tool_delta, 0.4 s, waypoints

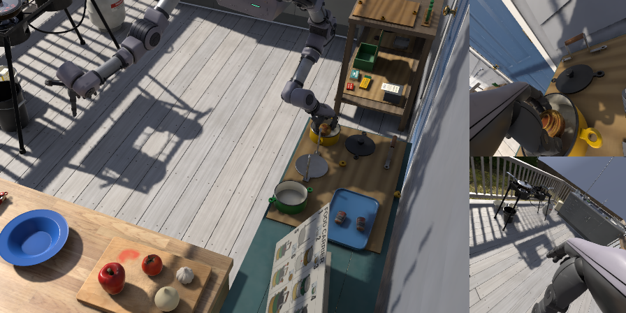R -584 1240 1502, -9 99 -9, -1 9 100, 96, tips 15 -12 123, 26 105 124, 5 106 125, -16 106 122, -40 102 103. L 388 1445 1598, 6 100 2, -92 7 -39, 50, tips 15 -14 125, 23 -78 126, 5 -80 125, -12 -41 59, -27 -39 54. Base. Camera 1500, 0 71 70, 100 -1 0

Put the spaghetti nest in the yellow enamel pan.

R500500500 L499500521500499500485t500494500i500502500m500502500r500500500l500500500 B500500500
